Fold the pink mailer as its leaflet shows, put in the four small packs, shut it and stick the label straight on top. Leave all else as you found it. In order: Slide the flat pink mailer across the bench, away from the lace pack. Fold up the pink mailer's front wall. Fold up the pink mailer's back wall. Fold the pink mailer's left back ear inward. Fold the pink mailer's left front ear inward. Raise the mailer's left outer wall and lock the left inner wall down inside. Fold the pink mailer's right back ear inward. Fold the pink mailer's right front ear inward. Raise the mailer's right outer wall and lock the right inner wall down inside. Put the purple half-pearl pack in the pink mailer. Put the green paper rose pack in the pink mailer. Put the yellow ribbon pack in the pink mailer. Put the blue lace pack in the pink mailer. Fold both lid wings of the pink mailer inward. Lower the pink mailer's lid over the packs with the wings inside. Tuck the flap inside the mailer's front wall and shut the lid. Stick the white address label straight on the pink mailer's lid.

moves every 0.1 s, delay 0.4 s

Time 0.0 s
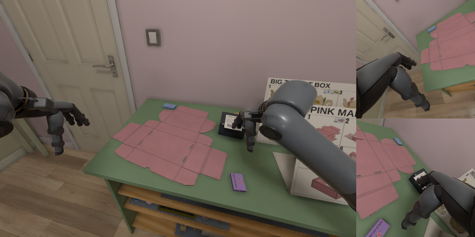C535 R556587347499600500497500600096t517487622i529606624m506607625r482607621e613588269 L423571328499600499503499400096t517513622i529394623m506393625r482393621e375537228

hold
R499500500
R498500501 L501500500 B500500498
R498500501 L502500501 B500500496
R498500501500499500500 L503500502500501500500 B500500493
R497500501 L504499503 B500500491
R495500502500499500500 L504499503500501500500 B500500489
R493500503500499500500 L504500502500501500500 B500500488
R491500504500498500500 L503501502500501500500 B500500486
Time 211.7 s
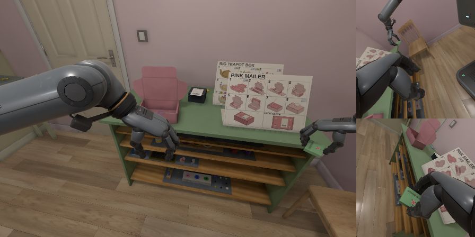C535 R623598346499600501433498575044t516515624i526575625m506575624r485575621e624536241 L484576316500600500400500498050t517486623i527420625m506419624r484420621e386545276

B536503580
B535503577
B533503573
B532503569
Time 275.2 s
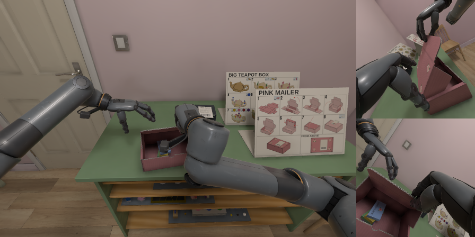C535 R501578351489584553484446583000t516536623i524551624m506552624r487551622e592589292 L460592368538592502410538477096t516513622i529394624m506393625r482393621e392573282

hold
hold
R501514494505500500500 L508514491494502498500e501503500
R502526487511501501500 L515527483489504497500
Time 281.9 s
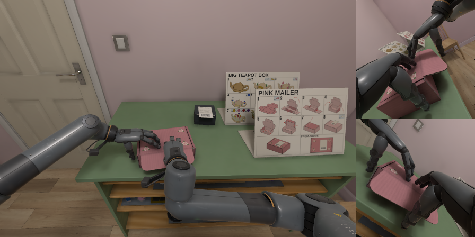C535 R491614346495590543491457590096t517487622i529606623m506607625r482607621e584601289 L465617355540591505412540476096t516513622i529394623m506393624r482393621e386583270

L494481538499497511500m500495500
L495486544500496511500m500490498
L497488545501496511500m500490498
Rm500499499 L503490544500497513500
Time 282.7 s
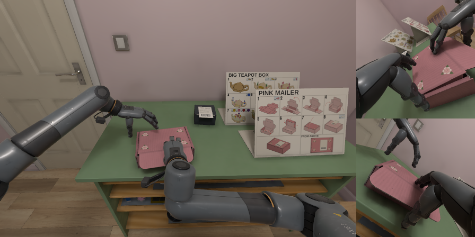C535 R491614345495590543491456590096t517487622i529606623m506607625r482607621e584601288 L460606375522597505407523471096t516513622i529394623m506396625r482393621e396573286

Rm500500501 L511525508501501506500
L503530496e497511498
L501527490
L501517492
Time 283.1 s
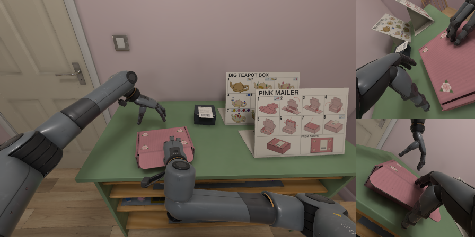C535 R491614345495590543491457590096t517487622i529606623m506607624r482607621e584601288 L468605394498600503404499472096t516513622i529394623m506393625r482393621e419564302

hold
hold
hold
R497498506492499499500m500499500 L498500497
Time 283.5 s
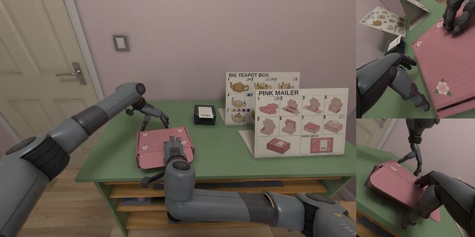C535 R491614346495590543491456590096t517488622i529606623m506608625r482607621e585601288 L470617392495600503404496472096t516513622i529394623m506393625r482393621e422567303

R495496510486499499500 L496500494
R495496509490499499500 L497500496
R497497507
R499497506 L501500499500501500500
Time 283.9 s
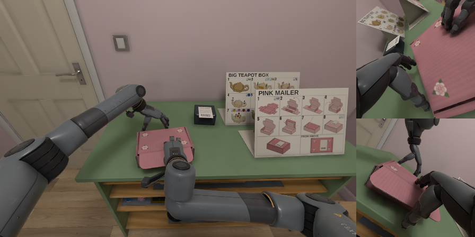C535 R491614346495591542490458590096t517487622i529606623m506608625r482607621e584601288 L470618392495600503404497472096t516513622i529394623m506393625r482393621e421568303

R499496507502500501500t499500500 L501500499
R498489511507500501500
R497482516511500501500t500504501 Li500501500
R496482522505500501500e496489510
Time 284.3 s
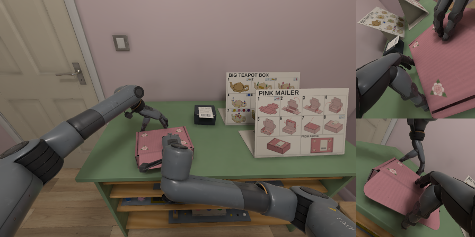C535 R490612349495595530489469594096t517486622i529606623m506607625r482607621e581599292 L469618390496600503404497472096t516513622i529394623m506393625r482393621e418569301

R496486526498500500500t500510504
R496491527495500499500t500509503 Li500503501
R496495525495500499500t500509503 Li499505502
R497498522497501500500t500509503 Li499506502
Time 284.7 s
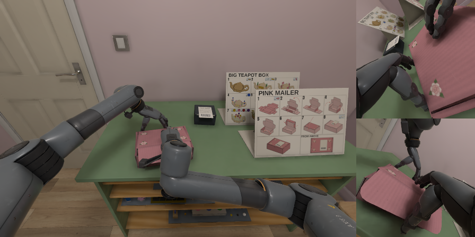C535 R488607354494592539489461591096t516480619i529606623m506607625r482607621e580598293 L469618391496600504404497472096t516513622i529395623m506393625r482393621e418569301

R497500518t500508503 Li499506502
R498500511t500507502
hold
hold
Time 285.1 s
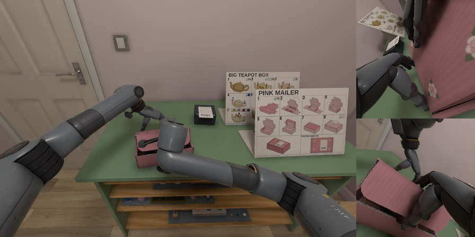C535 R486603365495595532488468594096t517486621i529606623m506607625r482607621e575593298 L469617390496600503404497472096t516513622i529397624m506393625r482393621e418569301

R501500501
Ri500498501m500497500r500497500
R500502500502499500500t500502501i500496501m500495500r500495500 Li500501500
R499503498503498500500t500501501i500496501m500495500r500495500
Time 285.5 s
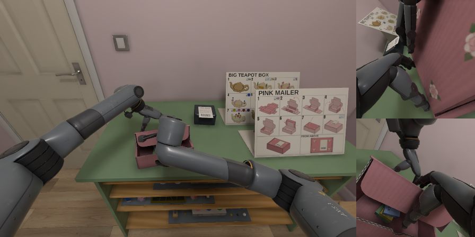C535 R485603368495595532489468594096t517489622i529606623m506607625r482607621e573592300 L469617390496600504404497472096t516513622i528401625m506393625r482393621e418569301

R499504497504498501500i499495500m500495500r500495500 L500501499i500501500
R499504497504498501500i500497500m500499500r501494500 Li500502501
R499504497504497500500t500510502i500496501m500499500 Li500503501
R499504497504498500500t500520504i499492502m500497500 Li500502500
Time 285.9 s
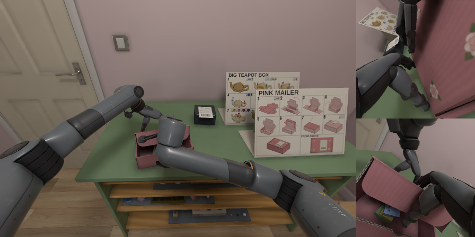C535 R485604368495594533488466593096t517490623i529603624m506603625r482603621e573592299 L469617390496600504404497472096t516513622i528401625m506393625r482393621e418569302

R500509498503499501500t500525504i499489503m500494501 Li500501500
R500514500503500501500t500518503m500496501e504504496
R500517500504500501500t500509501i500494500m500496500r500497500 Li500501501
R501518500504500500500t501503500i500491500 Li500501500
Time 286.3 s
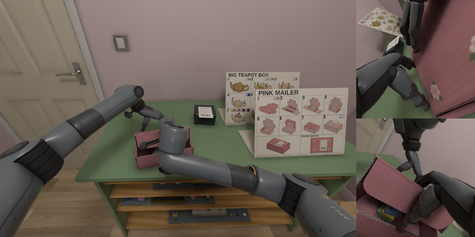C535 R485605367493592539485461591089t517493624i528598625m506600625r483597621e575594298 L469617390496600504404497472096t516513622i528402626m506393625r482393621e418569302

R501515500t501500500i500492500 Li500500499
Rt500495499i500497500m500501500 Li500500499
Rt500492499i501500500m500502500 Li500496498
Rt500495499 Li501494498
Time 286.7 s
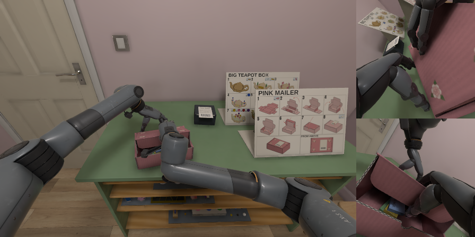C535 R485609367491589545485454588069t516509627i528594626m506596625r483595621e577596296 L469617390496600504404497472096t516513622i528401626m506393625r482393621e418569302

Rt500499500i500497501r500501500 Li501492497
Rr500501500 Li501491497
Li501491496
Rr500501500 Li501491496
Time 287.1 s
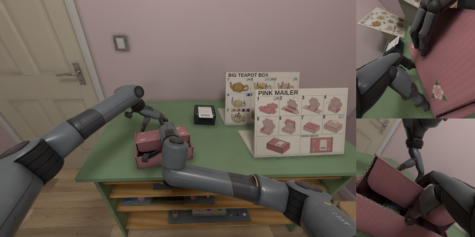C535 R485611367491588547485452586080t516500625i528596625m506597624r483595621e578597295 L469617390496600504404497472096t516513622i528403626m506393625r482393621e418569302

L491497501499499499500i501491496
L474491502499495498500
L463483500498494495500i501493497
Rm500499501 L461477496497496489500i500498499
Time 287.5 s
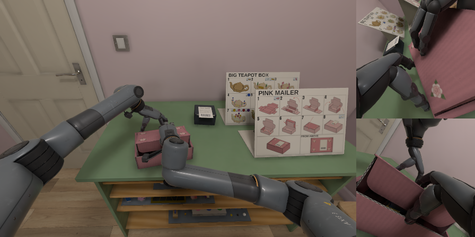C535 R485611367491588547485452587083t516498625i528597625m506598624r483596621e578597295 L469617390496600504404497472096t516513622i529398625m506393625r482393621e418569302

L467477490497498486500i500499500
R500505500498500500500t501503500m500499500 L475481483496499485500i500501500e474500484
Rr500501500 L485488475495500484500i500499500
L496495467495500484500
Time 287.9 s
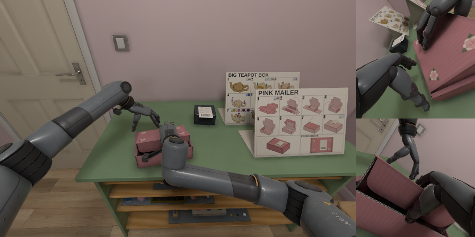C535 R485611367491588547485452587084t516498625i528598625m506599624r483597621e578597295 L458612390502600501406502466096t516513622i529393623m506393625r482393621e413568299

Ri499494501 L503500462495501484500
R500504500r500498501 L506501459494501483500
L508503460495501487500e476512469
L510505460e476503468
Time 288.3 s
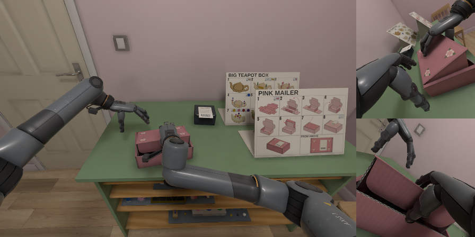C535 R485611367490588547486452587083t517499625i528598625m506600624r483598621e578597294 L449605381525597496409522464096t516513622i529394623m506393625r482393621e401569292

Rt500502501r500499500 L510507467e482501474
Rr500501500 L506509481500500500500
L502508494501499500500
L501505499
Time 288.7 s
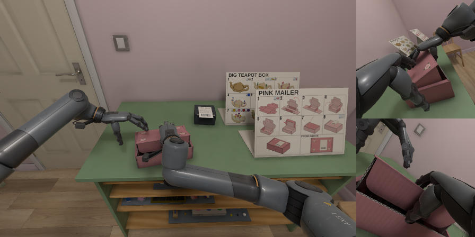C535 R485611367490588547486452587084t517499625i528598625m506600624r483598621e578597295 L453604363544589490415538463096t516513622i529394623m506393625r482393621e389576278

hold
hold
R500489496499500500500i499494501 L500503499501500501500
R502475491501500500500i499494501 L500505497502500501500i500501501
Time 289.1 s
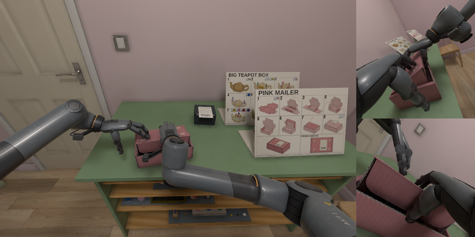C535 R485611367490588547486453587085t517497625i528598625m506600624r483598621e578597295 L455607355544589492416538462096t516513622i529393623m506393625r482393621e384576270

R504468482i500498500m500498500e505492503 L500506496503499502500
R506470475t500504500r500499500e506492502 L500506497503499502500i500503501
R505475479496500499500t500502500e502493504 L501507497503499502500i500502501
R502486490495500499500t500502500m500499500
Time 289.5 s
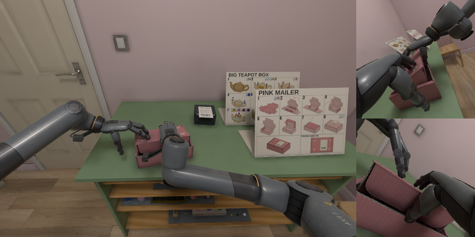C535 R485608365490588547485452587082t517498625i528594626m506599624r483599621e578597294 L455608355544590493416538463096t516513622i529392623m506393625r482393621e384576269

R500496498t500494498i500504499m500501500 L500502500501499501500
Rm500501500
Rm500501500 L500500500500500500500
hold
